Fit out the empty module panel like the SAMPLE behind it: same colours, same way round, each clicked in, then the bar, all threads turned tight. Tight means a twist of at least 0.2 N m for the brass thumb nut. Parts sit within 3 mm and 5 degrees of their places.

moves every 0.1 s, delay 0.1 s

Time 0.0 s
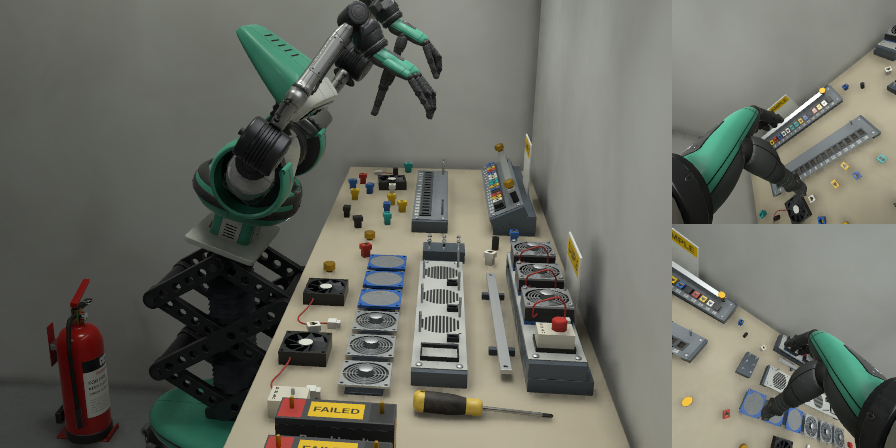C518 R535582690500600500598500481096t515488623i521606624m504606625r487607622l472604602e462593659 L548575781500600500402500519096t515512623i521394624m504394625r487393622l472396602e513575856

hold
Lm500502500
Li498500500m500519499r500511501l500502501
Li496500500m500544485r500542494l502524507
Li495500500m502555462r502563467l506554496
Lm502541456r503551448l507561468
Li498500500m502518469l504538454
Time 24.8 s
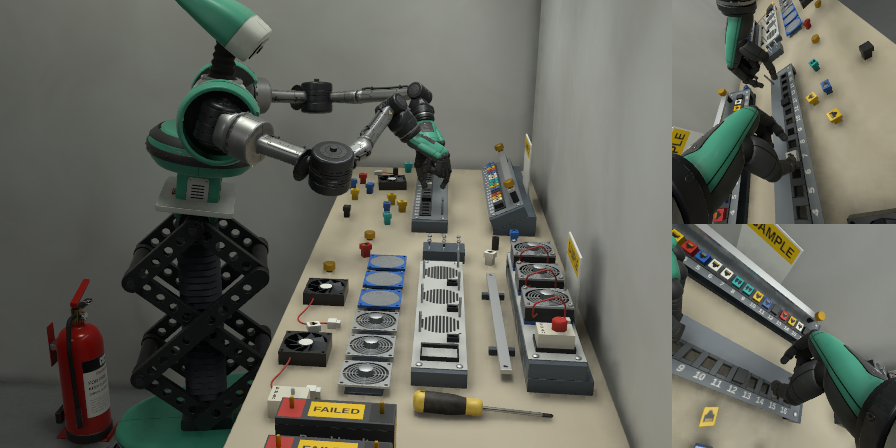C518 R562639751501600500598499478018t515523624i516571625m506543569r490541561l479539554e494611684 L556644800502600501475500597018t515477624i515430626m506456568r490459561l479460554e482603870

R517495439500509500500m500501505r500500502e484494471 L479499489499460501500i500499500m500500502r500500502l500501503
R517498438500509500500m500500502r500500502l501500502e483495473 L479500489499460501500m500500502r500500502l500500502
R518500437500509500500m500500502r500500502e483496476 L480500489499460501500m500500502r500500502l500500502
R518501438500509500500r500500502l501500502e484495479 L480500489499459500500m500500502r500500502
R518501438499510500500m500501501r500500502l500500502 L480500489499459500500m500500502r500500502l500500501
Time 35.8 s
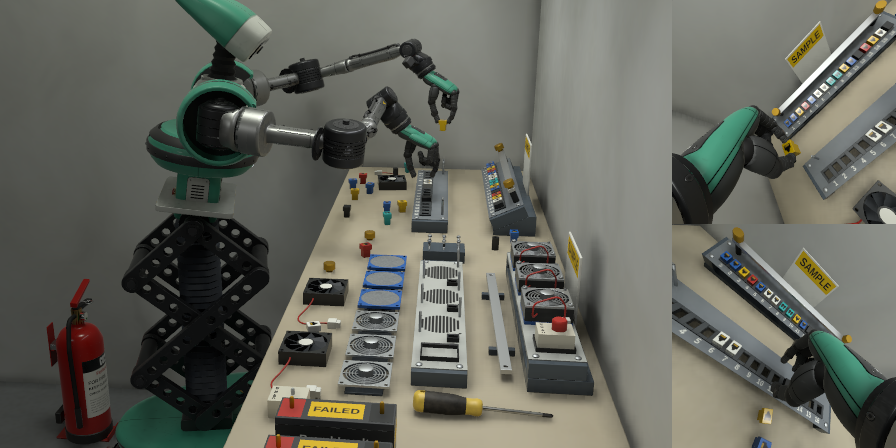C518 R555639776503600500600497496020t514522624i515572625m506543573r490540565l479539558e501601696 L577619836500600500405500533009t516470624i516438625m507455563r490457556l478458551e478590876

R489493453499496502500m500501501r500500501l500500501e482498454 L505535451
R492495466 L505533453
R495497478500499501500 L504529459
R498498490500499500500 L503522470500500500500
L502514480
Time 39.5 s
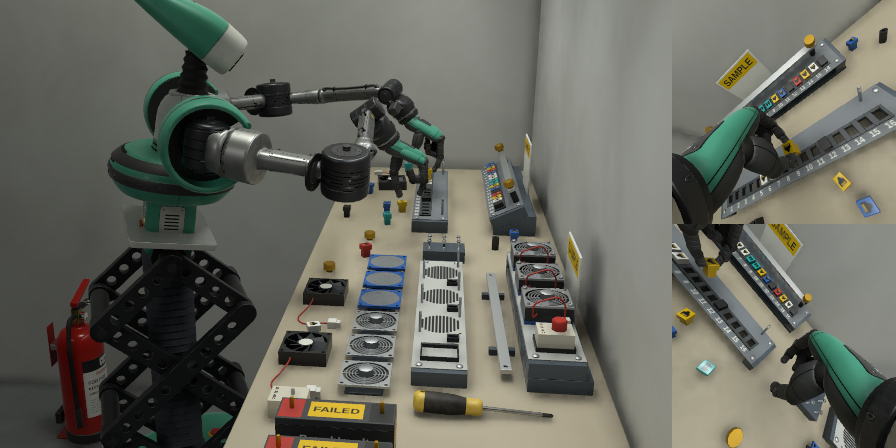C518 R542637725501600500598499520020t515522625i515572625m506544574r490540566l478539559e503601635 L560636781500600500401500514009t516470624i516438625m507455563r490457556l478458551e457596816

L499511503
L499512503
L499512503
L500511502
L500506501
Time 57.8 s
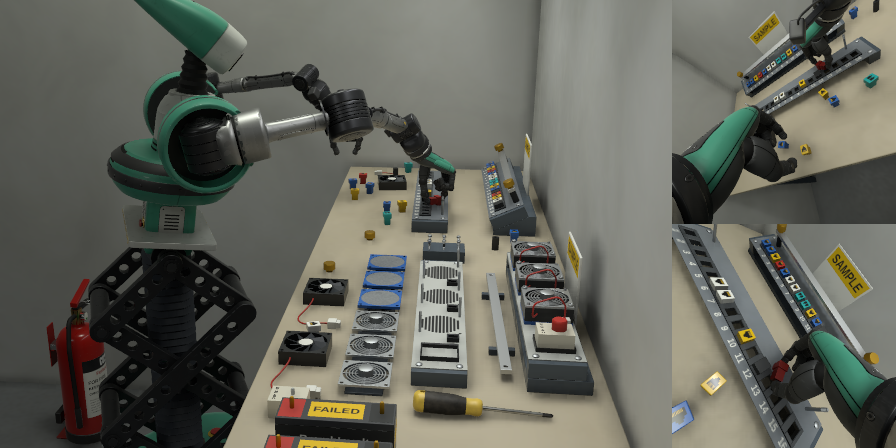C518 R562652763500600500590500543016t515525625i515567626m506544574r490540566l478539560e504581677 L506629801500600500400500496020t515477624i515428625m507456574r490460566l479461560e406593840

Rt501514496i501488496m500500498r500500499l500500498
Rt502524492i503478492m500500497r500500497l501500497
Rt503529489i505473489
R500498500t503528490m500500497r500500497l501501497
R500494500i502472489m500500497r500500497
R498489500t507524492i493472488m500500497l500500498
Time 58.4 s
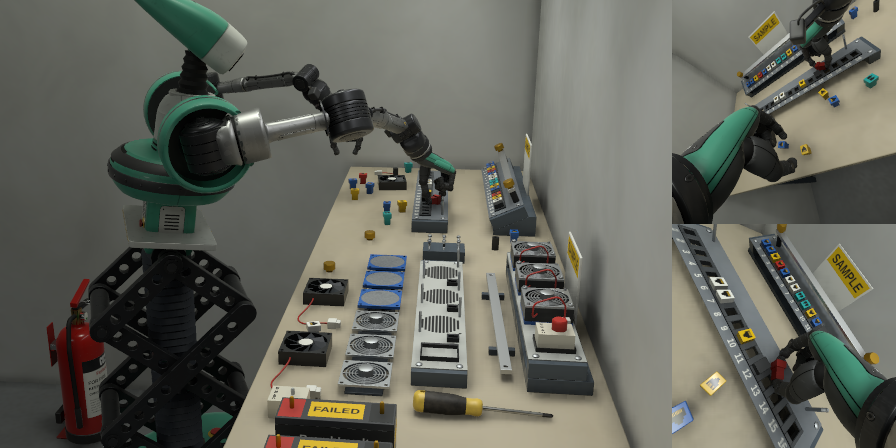C518 R563652762500600500591500543009t511530623i530564625m506544571r490540562l479540556e504581677 L506629801500600500400500496020t515477624i515428625m507456574r490460566l479461560e406593840

R497480500t512522492i489472487m500500497r500500497l500500498
R498474498500499500500t516523492m500500497l500500498
R496476494500496500500t515528490i503474489m500500497r500501497l500501498
R494482489500492500500t506529490i505476491m500500497l500501498
R490489482500488500500t499530490i504476491m500500497r500501498l500501498e502489472
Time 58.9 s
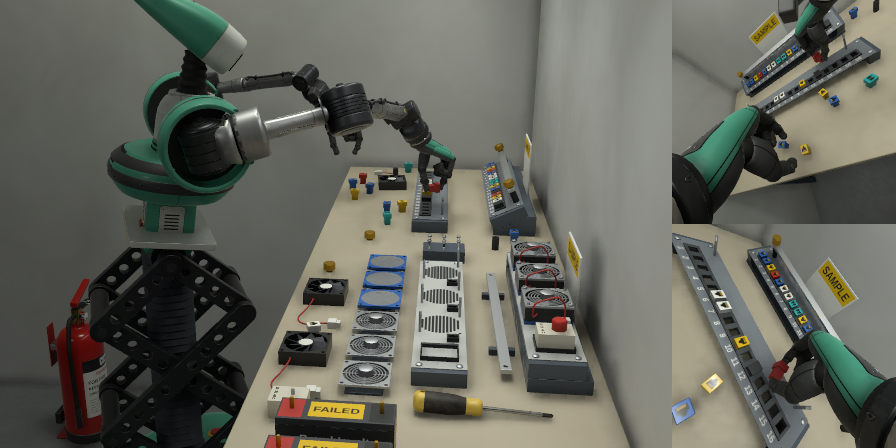C518 R561642761500600500589500546013t523526624i516564625m506544566r490541558l478540553e504576671 L506629801500600500400500496020t515477624i515428625m507456574r490460566l479461560e406593840

R486494477500485500500t497529490i501474490r500501498 L500500499
R484497474500483500500
R484499473500482500500
R484500473500482500500t499527490i505473489m500501499r500502499
R484500473500482501500
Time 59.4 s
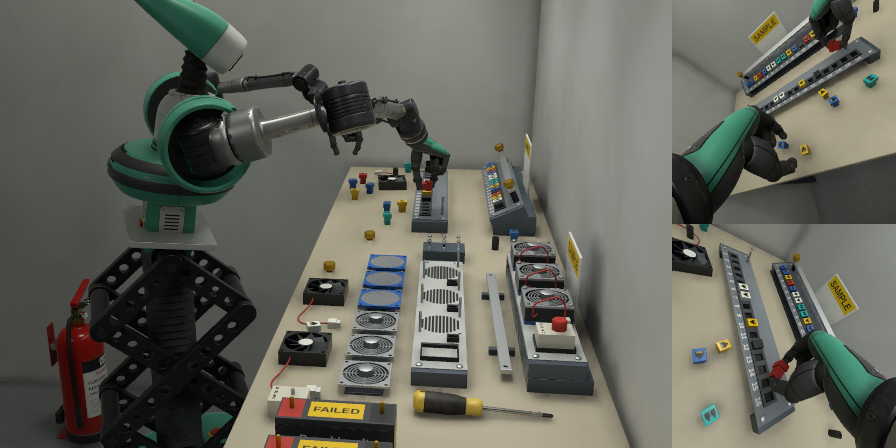C518 R554640749501600500572499569012t520527624i515566625m507544563r490542556l478541551e504575652 L506629801500600500400500496020t515477624i515428625m507456574r490460566l479461560e406593840

R484500473500482501500
R484500473500482500500
R483499473500482500500e493506469
R484500473500482501500t498527490l500501500
R484500473500482501500
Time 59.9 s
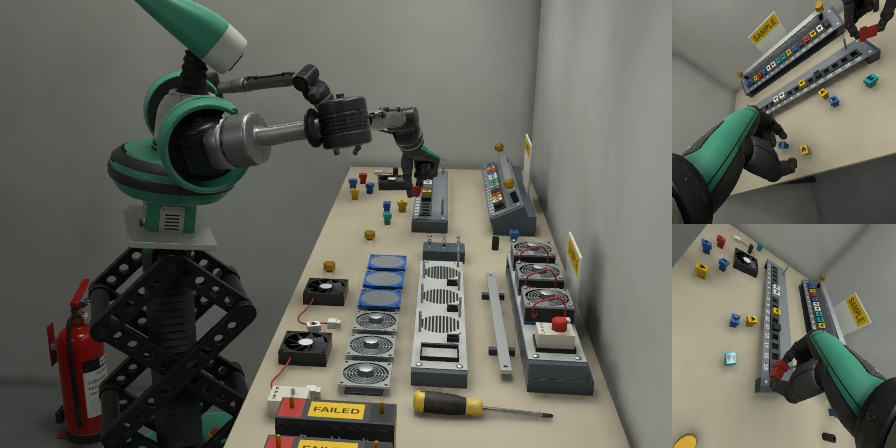C518 R545639735501600500546499589013t519527624i515566625m507545562r490543556l478541551e501579634 L506629801500600500400500496020t515477624i515428625m507456574r490460566l479461560e406593840

R484501473499482500500
R485501474499482500500
R486504477500484500500
R489510482500488500500
R492517488499491501500
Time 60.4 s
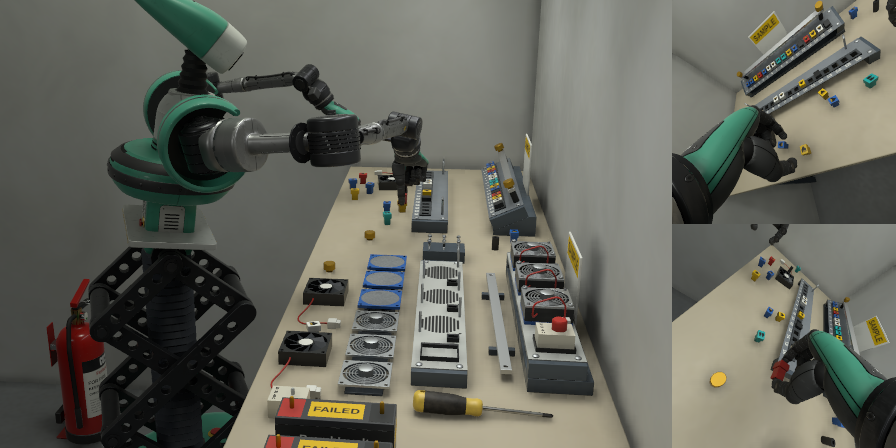C518 R537640723501600501519499598013t515527624i515566626m507545562r490543556l478542551e497584624 L506629801500600500400500496020t515477624i515428625m507456574r490460566l479461560e406593840

R497524494e500507498
R500528498e501507500
R500529500500500500500e502509502
R500525500e502509502
R499519500e501506501
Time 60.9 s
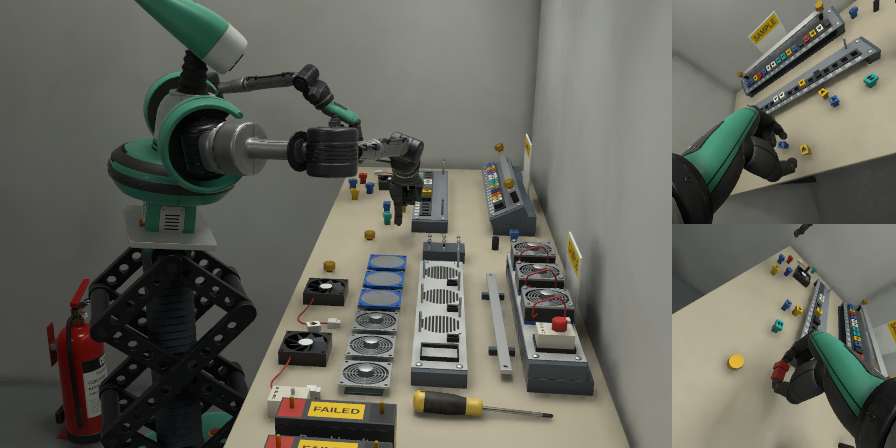C518 R535654720500600500511500599013t515527624i515566626m507545562r490543556l478542551e497589622 L506629801500600500400500496020t515477624i515428625m507456574r490460566l479461560e406593840

R500512500
hold
R500502500
hold
hold
hold
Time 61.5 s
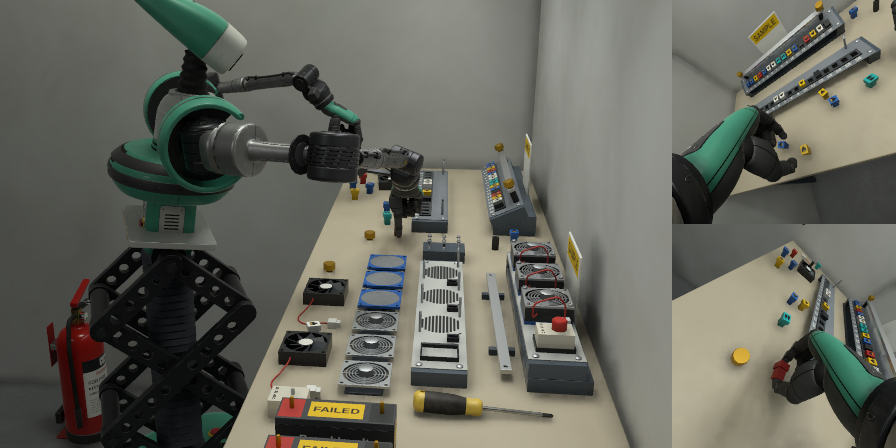C518 R535659719500600500511500599013t514527624i515566626m507545562r490543556l478542551e497590623 L506629801500600500400500496020t515477624i515428625m507456574r490460566l479461560e406593840

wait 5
Rt503523493i504476491
Rt501510498i501489497
Rt500499500i499500500
Ri499501500
Rt500499500i500502500
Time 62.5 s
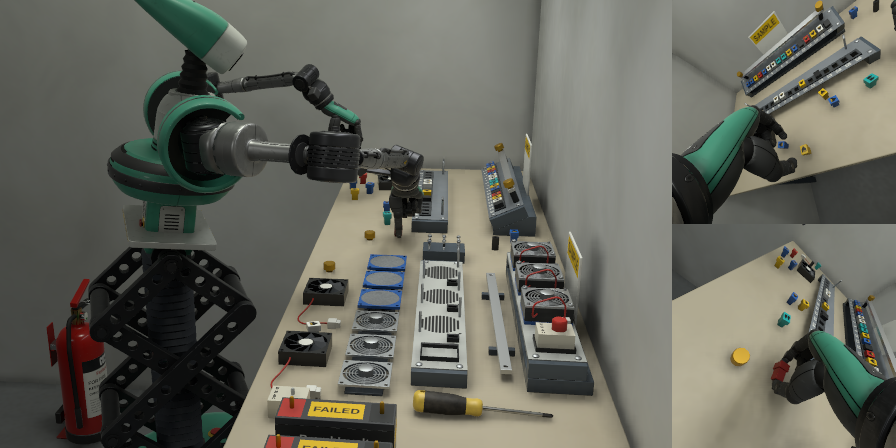C518 R535659719500600500511500599016t514525624i515567626m507545562r490543556l478542551e497590623 L506629801500600500400500496020t515477624i515428625m507456574r490460566l479461560e406593840

Rt500499500i501502500
Rt501496500i501504500m500500501
Rt501495500i501505500m500499505r500499502l500500503
Rt501497500i500503500m500499506r500498506l501498505
Rm500500506r500498504l501497506
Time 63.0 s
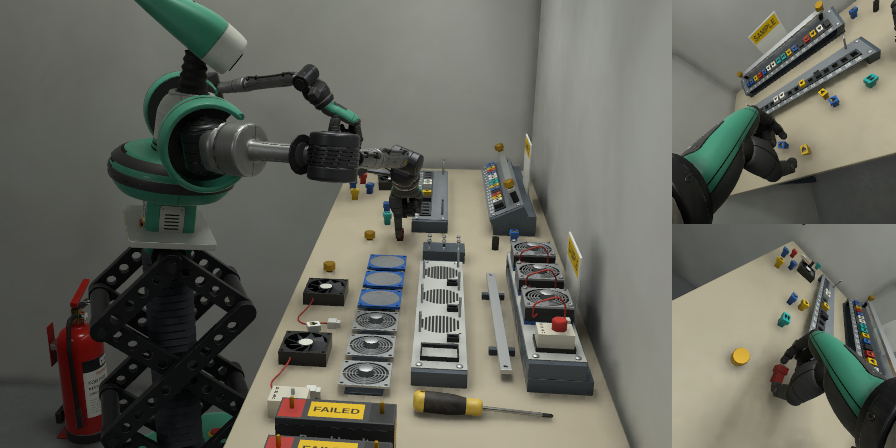C518 R535659719500600500511500599022t515521624i516572626m507544565r490543557l478542553e497590623 L506629801500600500400500496020t515477624i515428625m507456574r490460566l479461560e406593840

Rm500500506r500498506l501499503
R499498500m500500505r500499505l500500502
R499495500m500499504l500500502
R500488500l501499502
R500481500r500500501l501499502
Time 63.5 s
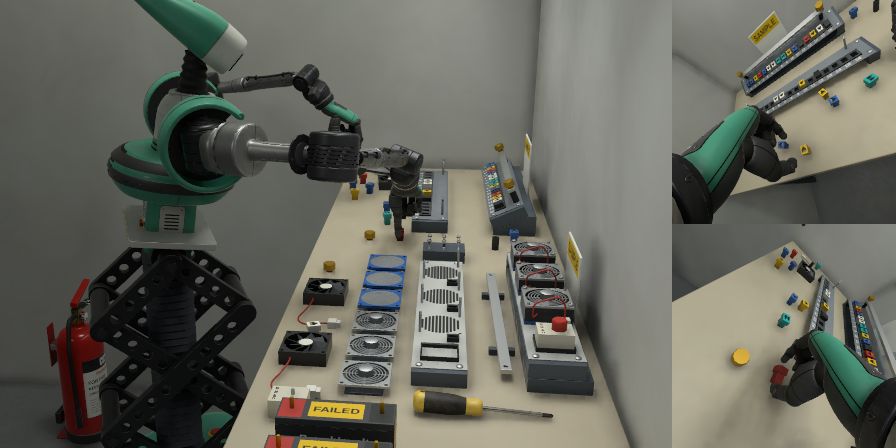C518 R535657719500600500511500599023t515521624i515573626m507544573r490540565l478540558e497590623 L506629801500600500400500496020t515477624i515428625m507456574r490460566l479461560e406593840

R499477500
R499475500
R500479499
R500485499
R500492500
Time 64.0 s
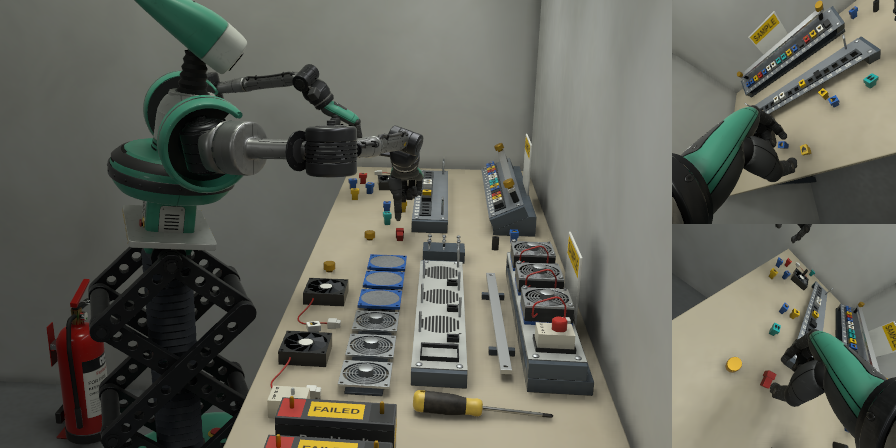C518 R535646719500600500511500599022t515521624i515573626m507543574r490540566l479539560e496587621 L506629801500600500400500496020t515477624i515428625m507456574r490460566l479461560e406593840

hold
hold
hold
R500500500500505498500 L502499498500497500500
R499501501499511495500e496491495 L504497497500494500500
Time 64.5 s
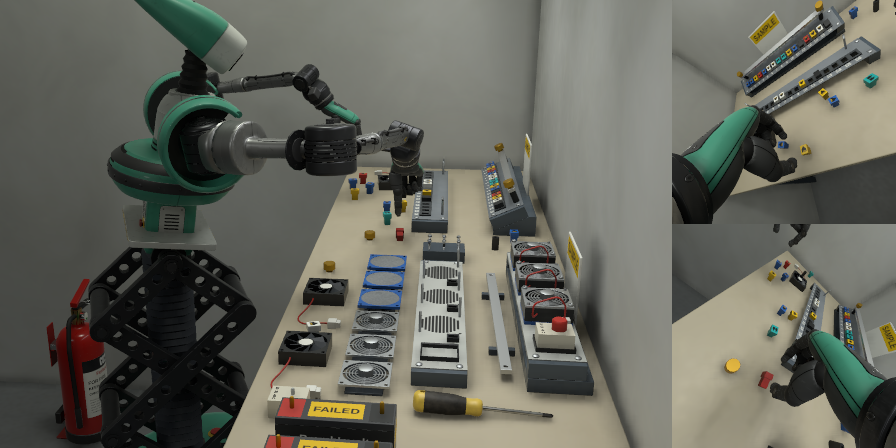C518 R535645720501600500514500599022t515521624i515573626m507543574r490540566l479539560e496586621 L506629800500600500400500494020t515477624i515428625m507456574r490460566l479461560e407593840

R499502501498521492500 L506496496500492500500
R498503502496528490500 L506497495500491500500
R498503503495534489500e504494509 L506498495500491500500
R499502505493537488500 L505498496500493500500
R501502505491539488500 L503498498500496500500
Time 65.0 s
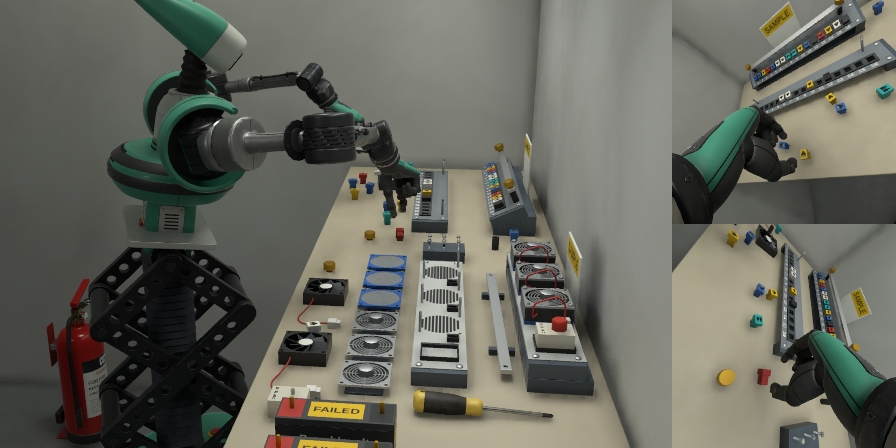C518 R535646720515598487560501580022t515521624i515573626m507543574r490540566l479539560e497581624 L509627798500600500402500480020t515477624i515428625m507456574r490460566l479461560e413593839

R502503506489540488500
R502504506487541490500e519490564
R502504505486541493500e514491572
R503503504485539495500e508495569
R502504504486535497500e503502562
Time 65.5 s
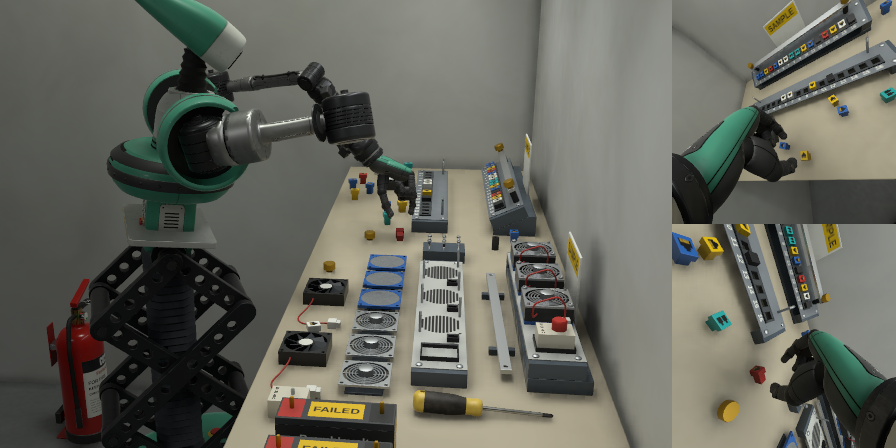C518 R537648721509589456598500521022t515521624i515573626m507543574r490540566l479539560e505577655 L509627798500600500402500479020t515477624i515428625m507456574r490460566l479461560e414592839

R501503503489526499500
R500501502492517500500
R500500500496509500500
hold
hold
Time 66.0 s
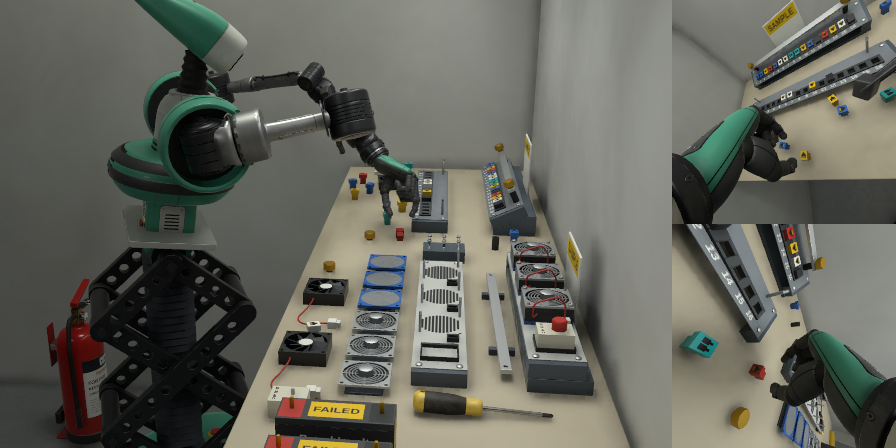C518 R537648722496583445600499492022t515521624i515573626m507543574r490540566l479539560e505580669 L509627798500600500402500479020t515477624i515428625m507456574r490460566l479461560e414593839

hold
R499504500
R499508499
R500513499499499501500
R500516499
R500517500500499500500
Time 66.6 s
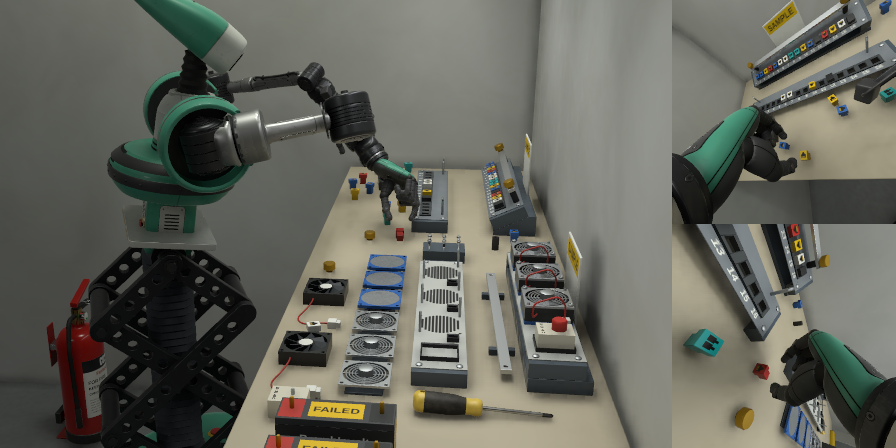C518 R537652722496583444600500493022t515521624i515573626m507543574r490540566l479539560e506582670 L509627798500600500402500479020t515477624i515428625m507456574r490460566l479461560e414593839

R500515500
R499513499
R499511499
R500508500
R500505500
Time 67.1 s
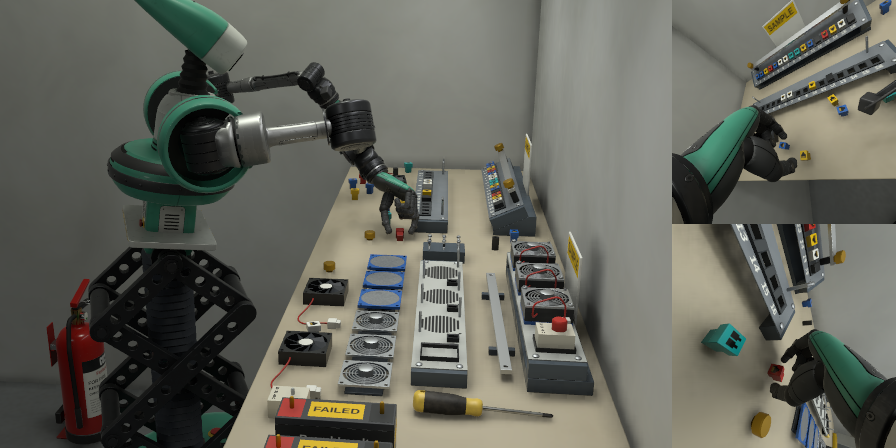C518 R537659721497583444600500494022t515521624i515573626m507543574r490540566l479539560e506586671 L509627798500600500402500479020t515477624i515428625m507456574r490460566l479461560e414593839

hold
R500501500
R500500500
hold
Rt500503500i500496500
Rt500505500i500494500
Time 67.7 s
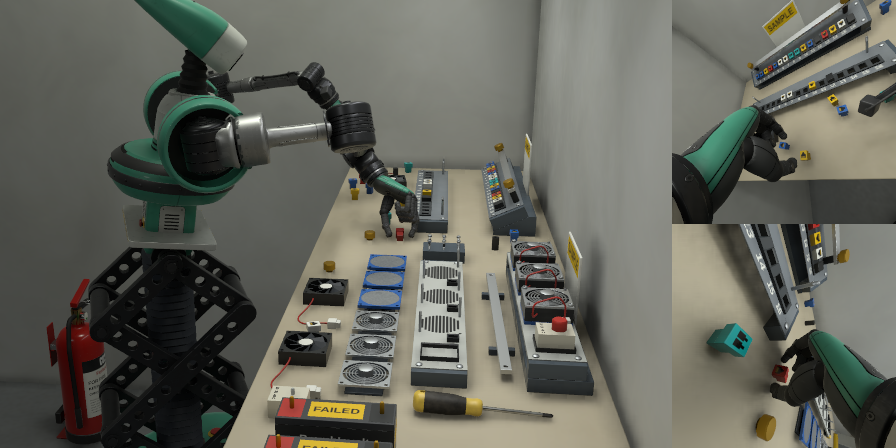C518 R537661721497583444600500494022t515521624i515573626m507543574r490540566l479539560e506586671 L509627798500600500402500479020t515477624i515428625m507456574r490460566l479461560e414593839

Rt500505500i500494500
Rt500504500i500493500
Rt500504500i500493500
Rt500504500i500493500
Rt500504500i501493500
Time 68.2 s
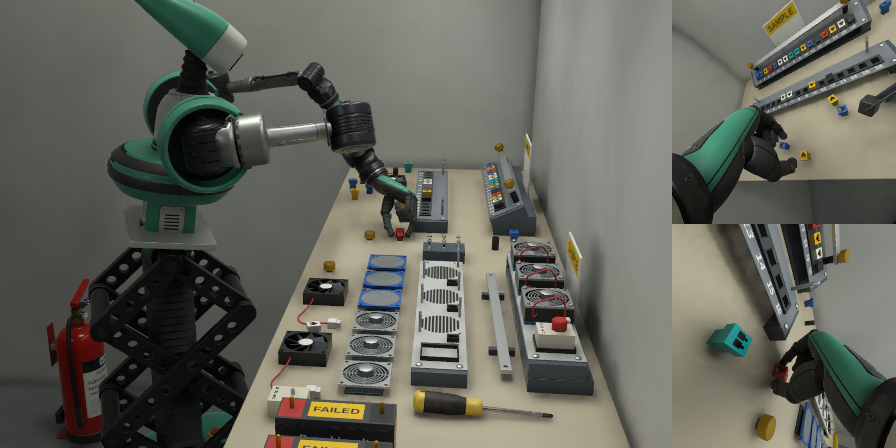C518 R537660721497583444600500494011t515527624i516563626m507543574r490540566l479539560e506586671 L509627798500600500402500479020t515477624i515428625m507456574r490460566l479461560e414593839

Rt500504500i501493500
Rt500505499i501493498
Rt501515495i502483493m500500498r500500498l500500498
Rt502526490i504475487m500500497r500500497
Rt503529489i505473487m500500497l501500497
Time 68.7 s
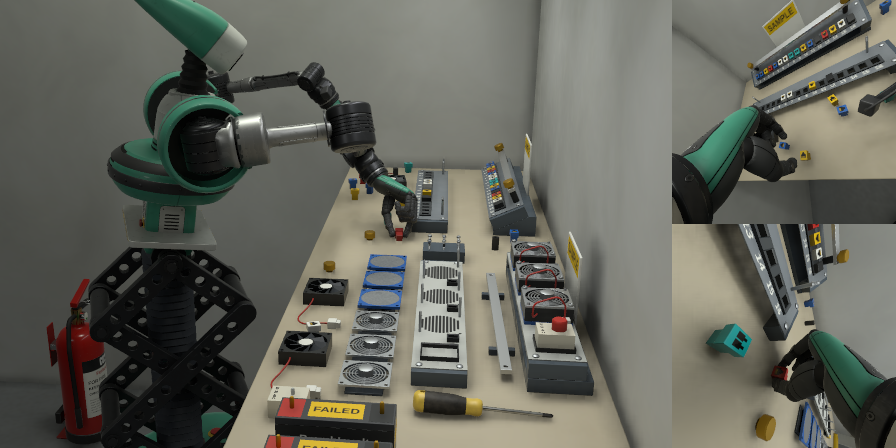C518 R537660721497583444600500494007t515529625i516558626m507543574r490540565l479539559e506586671 L509627798500600500402500479020t515477624i515428625m507456574r490460566l479461560e414593839

R500499500t503529488i505473487m500500497r500500497
R500495500t504529489m500500497r500500497l501501497
R500490500m500500497e499492499
R500483500503500500500t505528489m500500497r500500497l500500498e499487494
R499479499506500500500m500500497l500500498
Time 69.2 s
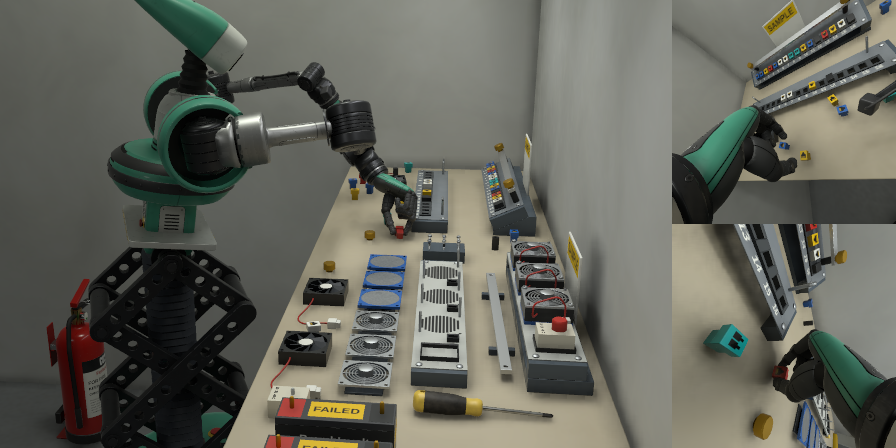C518 R537658721497583444600500494005t514530624i516558626m507543568r490540561l479540555e506583670 L509627798500600500402500479020t515477624i515428625m507456574r490460566l479461560e414593839

R499481497514500500500m500500497r500501497l500500498
R500487495521500499500
R501492494529500499500m500501497l500501498
R500496494533500499500
R499498493535500498500r499501499e490510437
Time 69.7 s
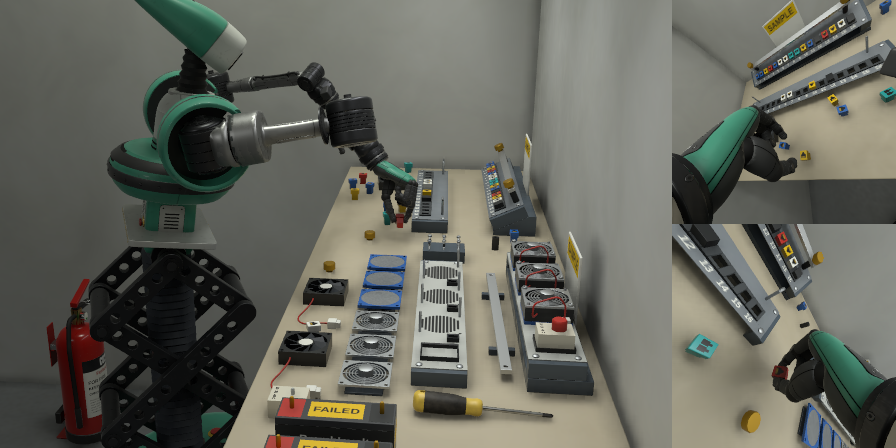C518 R537651721498597477600500494006t515530624i516558626m507544564r491541557l479540552e505582647 L509627798500600500402500479020t515477624i515428625m507456574r490460566l479461560e414593839

R499500493535500498500e484512437
R499500493535500499500
R500500494535500499500t505528489r500501499l500501500
R499503494535500499500
R500504494533500499500
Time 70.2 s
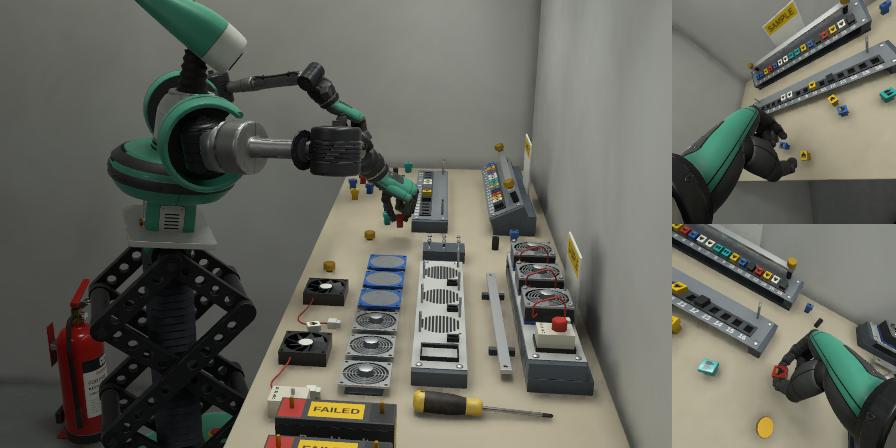C518 R537651720502594533600500494006t515530624i516558626m507545563r490542557l478541551e497589622 L509627798500600500402500479020t515477624i515428625m507456574r490460566l479461560e414593839

R500507495528500499500
R500511496521500499500
R499512498512500499500
R500511499505500500500
hold
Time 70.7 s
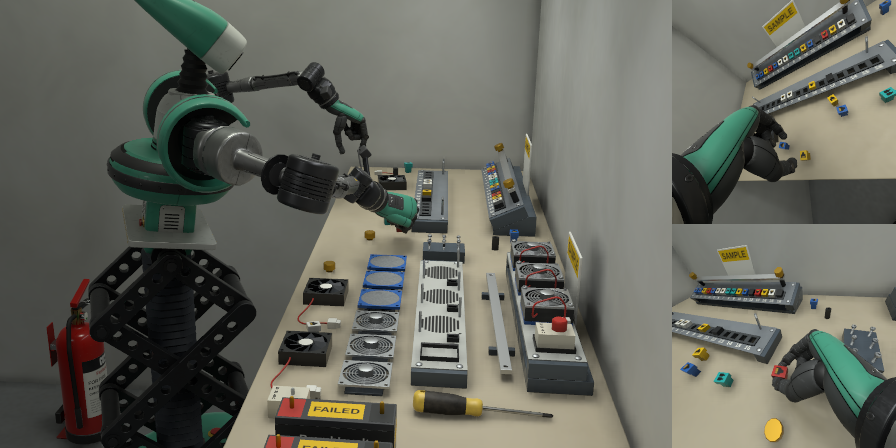C518 R536655720504571570600500494006t516530624i516558626m507545563r490542556l478542551e485600608 L509627798500600500402500479020t515477624i515428625m507456574r490460566l479461560e414593839

R500502500
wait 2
R500501500
R500502500
R500504500
R500505500
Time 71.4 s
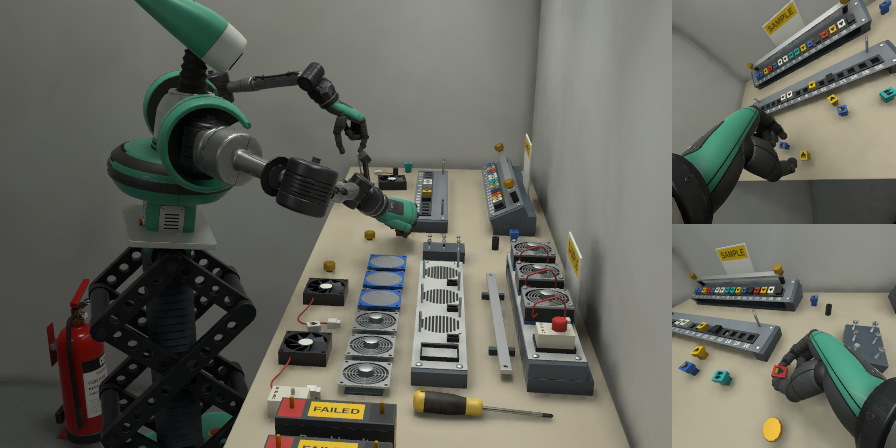C518 R536657720504571571600500494006t516530624i516558626m507545563r490542556l478542551e485601608 L509627798500600500402500479020t515477624i515428625m507456574r490460566l479461560e414593839

R500505500e502499502
R500504500
R500504500
R500504500
R500499500
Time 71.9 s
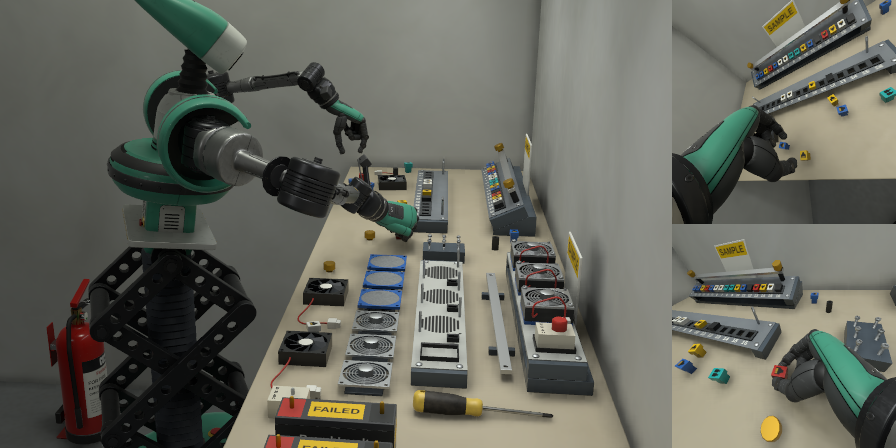C518 R537659720504570571600500494006t516530624i516558625m507545563r490542556l478542551e486601609 L509627798500600500402500479020t515477624i515428625m507456574r490460566l479461560e414593839

R500499500
hold
hold
hold
hold
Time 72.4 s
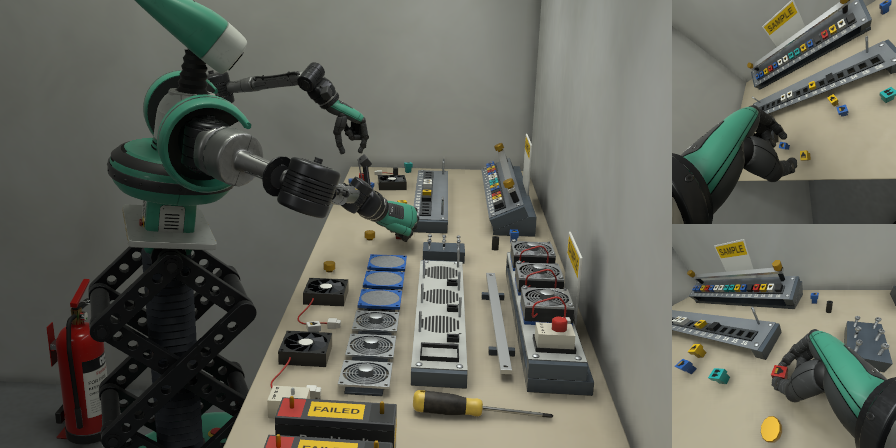C518 R537659720504571571600500494006t516530624i516558626m507545563r490542556l478542551e486601609 L509627798500600500402500479020t515477624i515428625m507456574r490460566l479461560e414593839

Rt502522492i503479491
Rt501508498i501493498
Rt500499500i497500500
Rt502498500i492502499
Rt502498500i498501499
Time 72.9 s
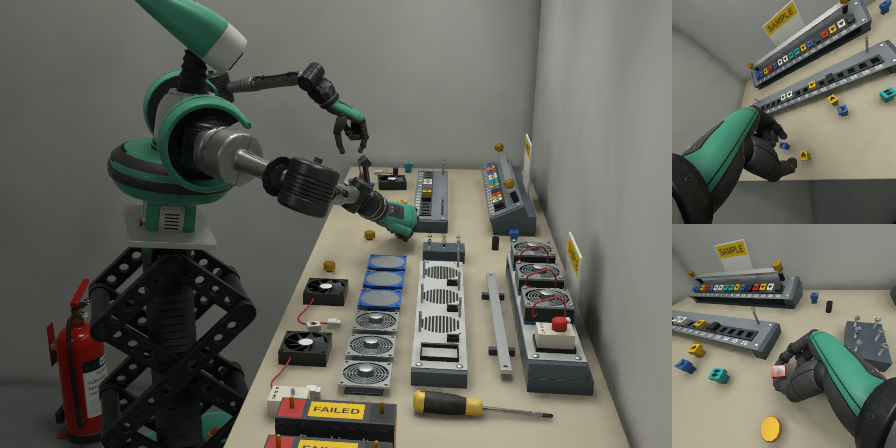C518 R537659720504571571600500494008t515529624i518560626m507545563r490542556l478542551e486601609 L509627798500600500402500479020t515477624i515428625m507456574r490460566l479461560e414593839

Rt501498500i499502499
Rt500495500i498507500m500500502r500499501l500499501
Rt499490500i498513500m500500503r500497503l500500503
Rt499493500i499510500m500499507r500498506l500499503
Rt500498500m500500505l501497504
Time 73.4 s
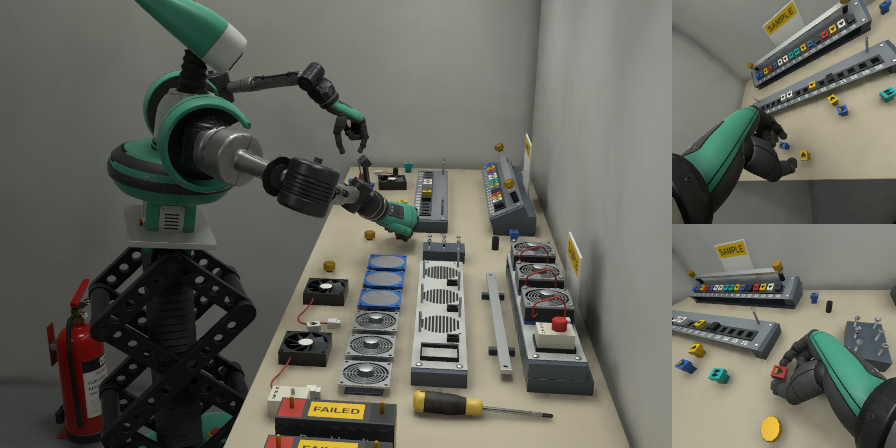C518 R537659720504571571600501494017t516523624i515567625m507544565r490541557l478541552e486601609 L509627798500600500402500479020t515477624i515428625m507456574r490460566l479461560e414593839

Rt500501500m499500506l501498505
Rm499500505r500500502l500500503
Rr500500502l500501503
R500497500m500500502r500500502l500500502
R500492500r500500502
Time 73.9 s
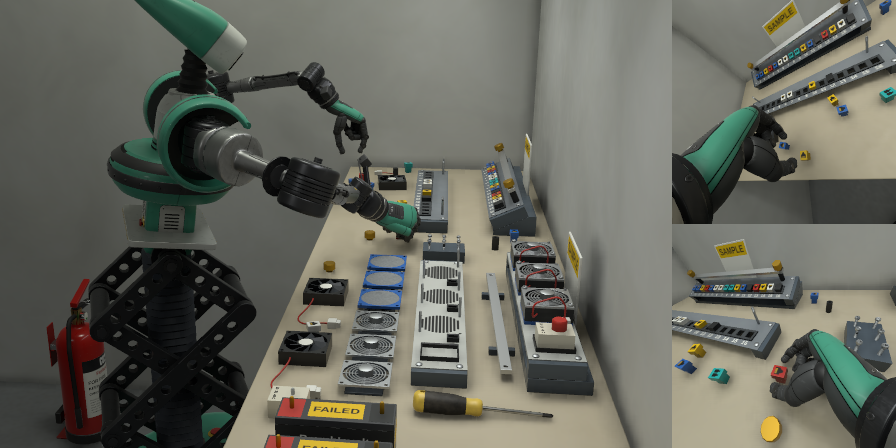C518 R537659720504571571600501494022t516521624i515573625m506544573r490540564l478540558e486601609 L509627798500600500402500479020t515477624i515428625m507456574r490460566l479461560e414593839

R500486500498500499500r500500502
R500481500494501499500
R499480502486501501500
R499482504478500501500
R500485505471499502500e525474532
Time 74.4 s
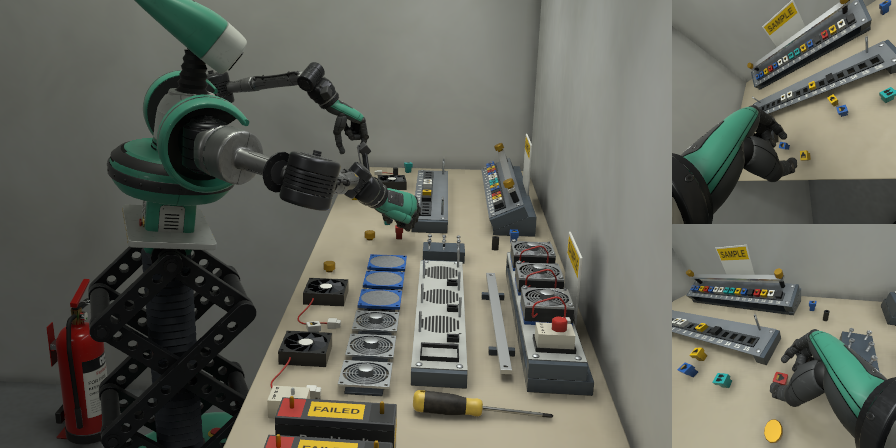C518 R537651720504580560600500493022t515521624i515573625m506544574r490540566l478539559e489595612 L509627798500600500402500479020t515477624i515428625m507456574r490460566l479461560e414593839

R500488505468500502500e527471540
R500489505467500502500e526473547
R499490505469500501500e522476549
R499492504476500501500
R500494503484500501500
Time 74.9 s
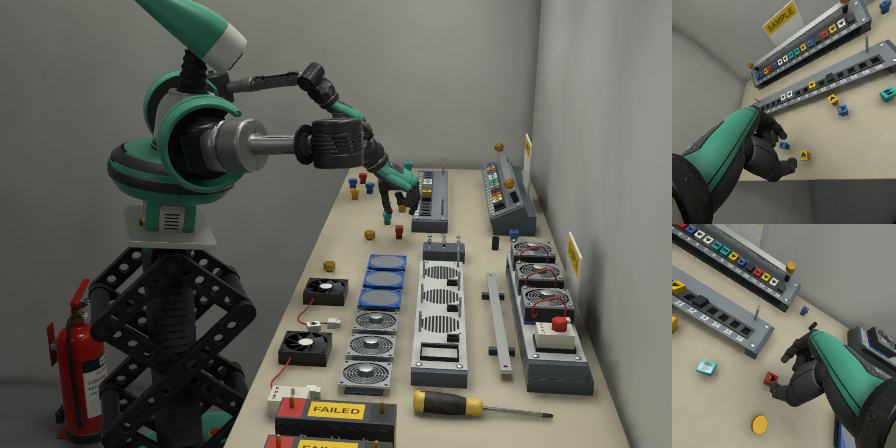C518 R536646720501599515600500494022t515521624i515573625m506544574r490540566l478539559e500584630 L509627798500600500402500479020t515477624i515428625m507456574r490460566l479461560e414593839

R501497501492500500500
R500499500
hold
hold
R507499500t500502500i500498500 L504502498500505500500t501498500i500502500
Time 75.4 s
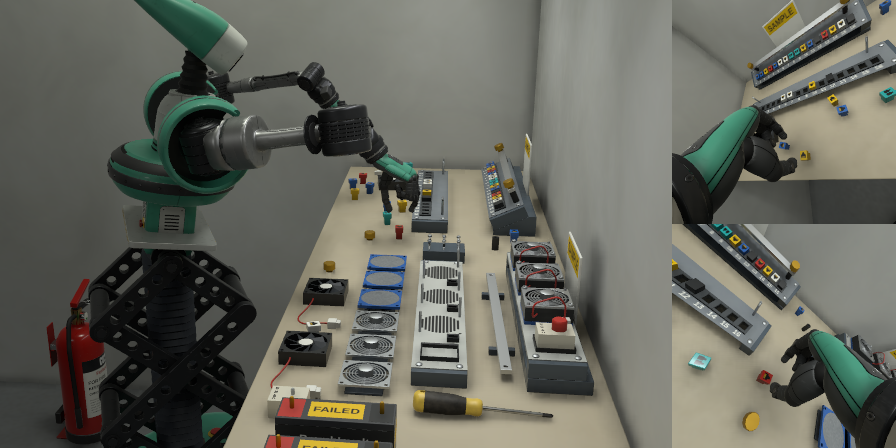C518 R536645720500600500600500494022t515521624i515573625m506544574r490540566l478539559e502581637 L509627798500600500402500479020t515477624i515428625m507456574r490460566l479461560e414593839

R515497498t500504500i500497500 L508504494500512500500t501495499i500504499
R526495496t500512498i501488498m500500498r500501498l501500498 L515508489500521500500t501498500i500501500
R537493494500501500500t499500500i500499500m500500501r500501500l501500500 L521511484500529500500t500495499i500504499
R547491493t500509498i501490498m500500499r500500499l500500499e500497502 L527513481500536500500t500489498i501510498m500500497r500500498l500500498
R553490492t500496501i499504501m500500502r500500501l500500501 L530515479500540500500t500499500i500501500m499500500r500499500l500500499
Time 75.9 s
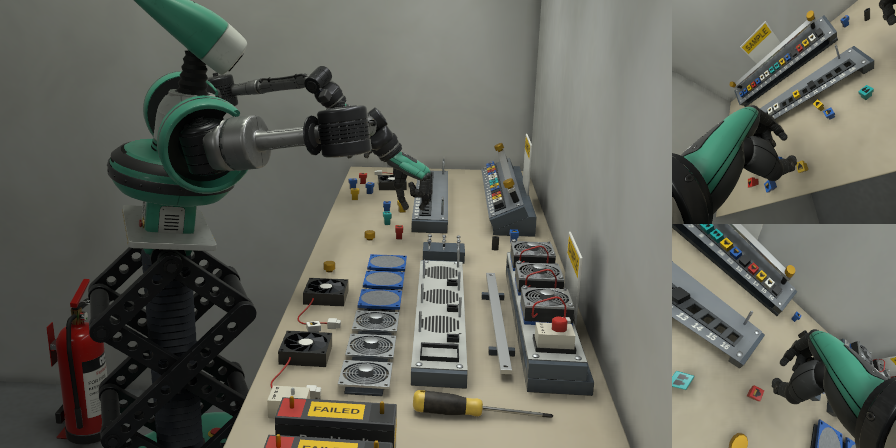C518 R549642718500600500600500493013t515527624i516567625m506543573r490541565l479539559e502581637 L516631793499600500401499513013t515473624i515432625m507456574r490460566l479461560e421595837

R556489492500501499500t500497501m500500501 L531515479500541500500t500505501i500496501m500500501l500500501
R555491491r500500501 L530516478499541499500i499493502m500500502r500500501l500500501
R550491492 L530515478499542499500e547510478
R543492493501501499500 L530515479500542499500
R531493495 L528514480500539499500
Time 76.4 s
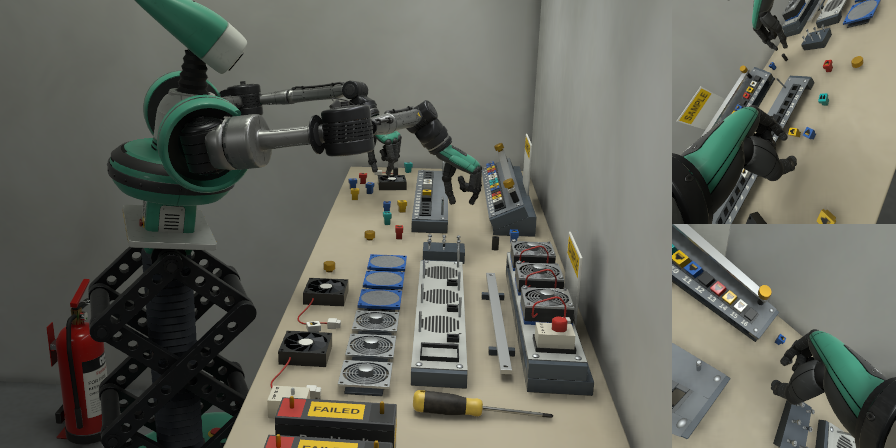C518 R574638714500600500600500492016t515525624i515569625m506544574r490540566l479539559e504582642 L530639782499600500430499572017t515475624i515430626m506457574r490460566l479461560e438600830

R520496497 L524513482500534499500
R510497499 L518509487500525499500
L511505492500516499500
L505502497500508499500
hold
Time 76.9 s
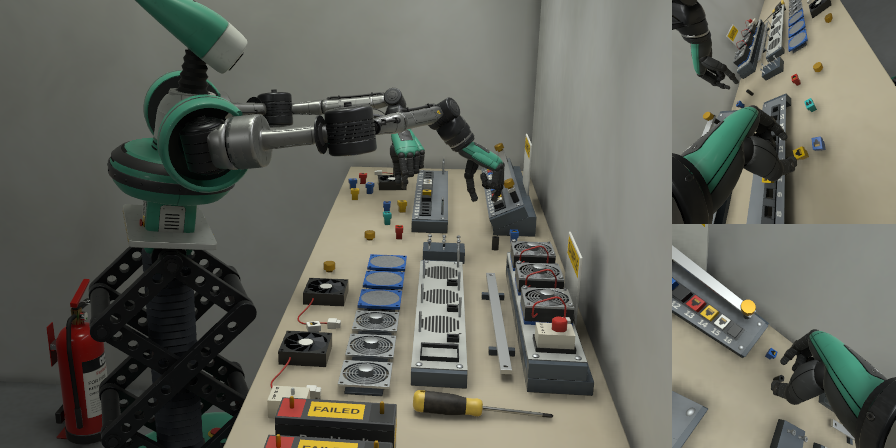C518 R584636712500600500600500491017t515524625i515569625m506544574r490540566l479539559e505583647 L542644773500600499478501598017t515476624i515430626m506457574r490460566l479461559e459603813

hold
hold
hold
hold
L500504500501501500500
L500509500
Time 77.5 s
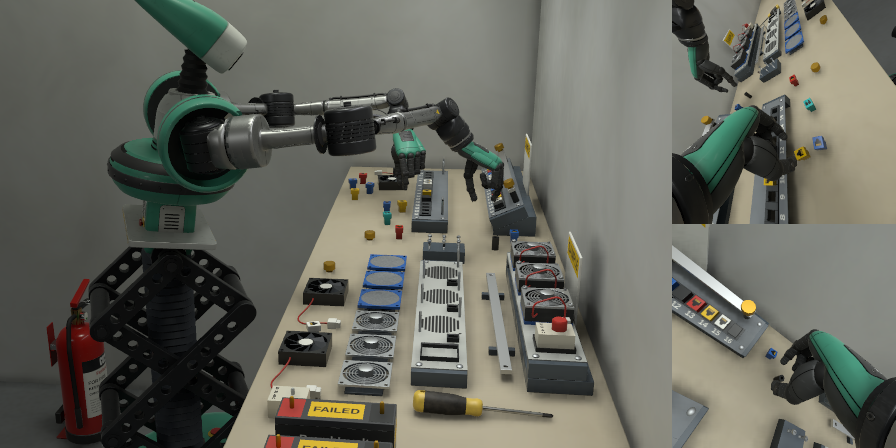C518 R584636712500600500600500491017t515524625i515569625m506544574r490540566l479539559e505583647 L542645774500600500480500598017t515476624i515430626m506457574r490460566l479461559e459603813

L500516500500502500500
L500520500500503500500
L500520500
L500517500500501500500
L500512500e501502499
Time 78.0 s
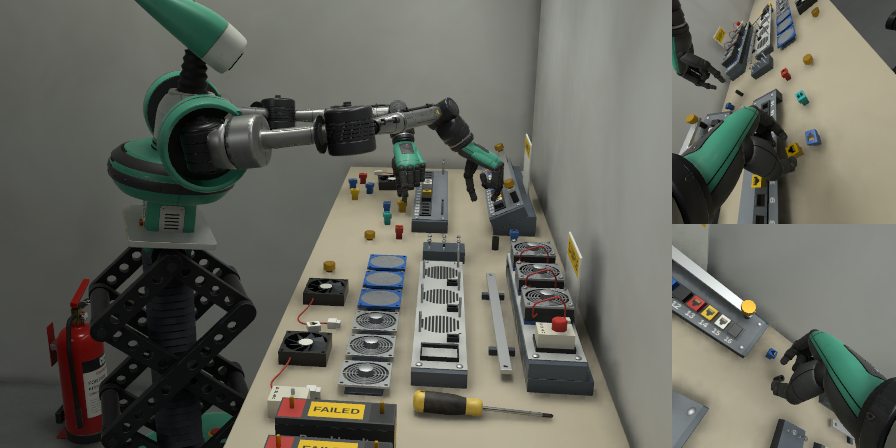C518 R584636712500600500600500491017t515524625i515569625m506544574r490540566l479539559e505583647 L542654774500600500483500599017t515476624i515430626m506457574r490460566l479461559e459607811

L500508499
L500503500
hold
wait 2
Lt500495500i500506500
hold
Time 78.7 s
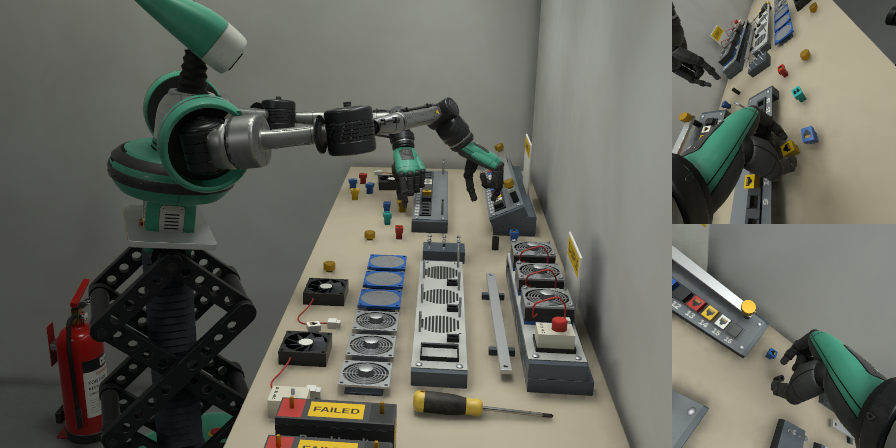C518 R584636712500600500600500491017t515524625i515569625m506544574r490540566l479539559e505583647 L542657774500600500483500599016t515475624i515431626m506457574r490460566l479461559e459607811

Li500506500
Lt500496500i501507500
Li501506500
Lt500496500i501507500
Lt500496499i500506498
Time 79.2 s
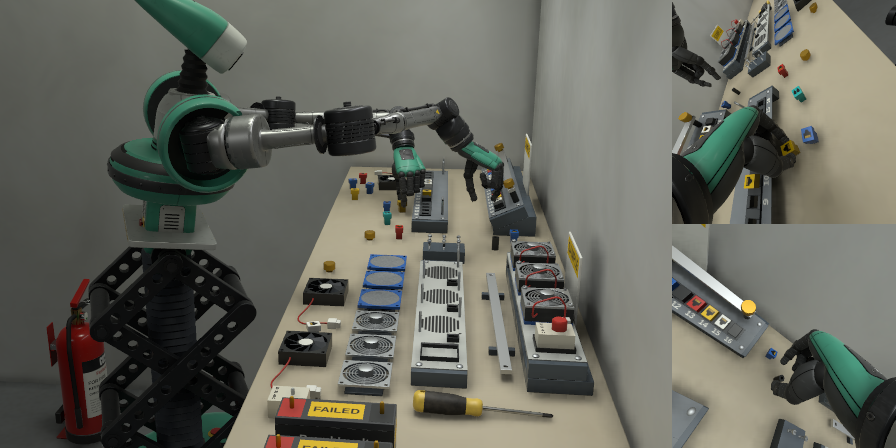C518 R584636712500600500600500491017t515524625i515569625m506544574r490540566l479539559e505583647 L542656774500600500483500599007t515470625i516439627m506457574r490460566l479461559e459607811

Lt501489496i502512495m500500497r500499498l500500498
Lt502481494i503519492r500500497l501500497
Lt502480493i504519492m500500497r500500497
L500497500t502480493m500500497r500500497l501499497
L499492500m500500497r500500497
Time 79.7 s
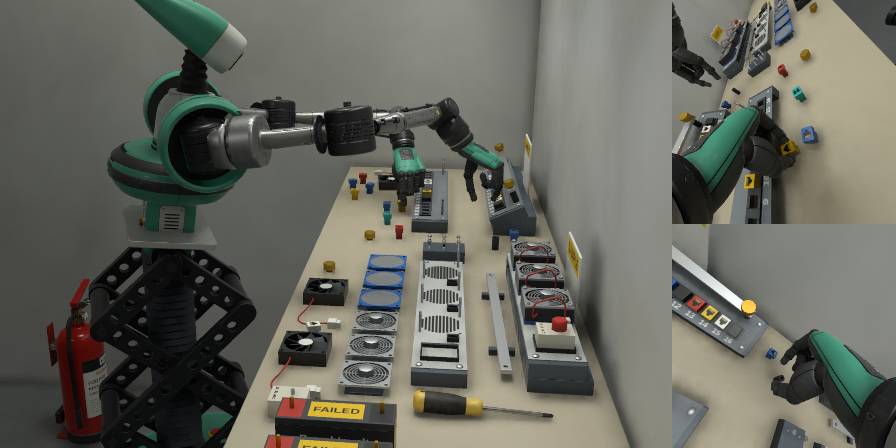C518 R584636712500600500600500491017t515524625i515569625m506544574r490540566l479539559e505583647 L542656774500600500483500599005t515469624i518441626m506456571r490460563l479461556e459607811

L500486501500498500500i501520492m500500497r500500497l500500498
L500481504500494500500m500500497r500500497l500500498
L500479510500486500500
L501479517500477500500t504481494m500500497r500499497l500499498
L501481523500468500500
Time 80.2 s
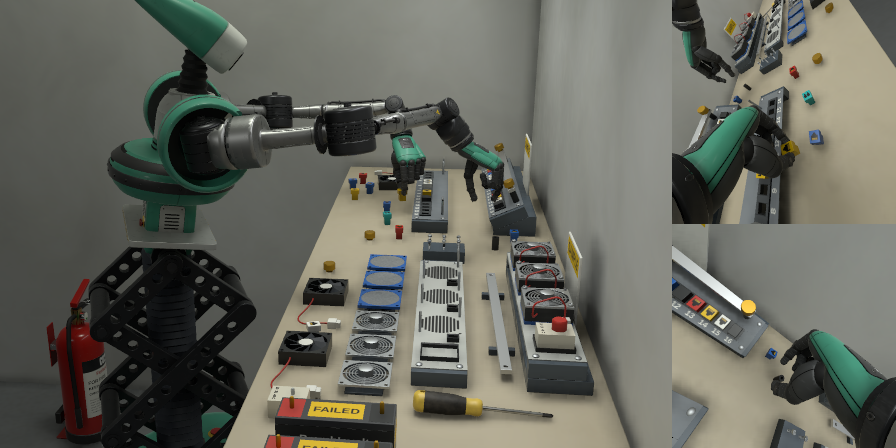C518 R584636712500600500600500491017t515524625i515569625m506544574r490540566l479539559e505583647 L543647778500600500464500593005t515469624i516441626m507456566r490460559l479460553e455604817

L501484528500462500500i503520492m500500497l500499498e473490526
L502487530500459500500m500499498r499499499e472486524
L502487530500457500500
L502488529500457500500
L502488529500457500500m500499499r500499499
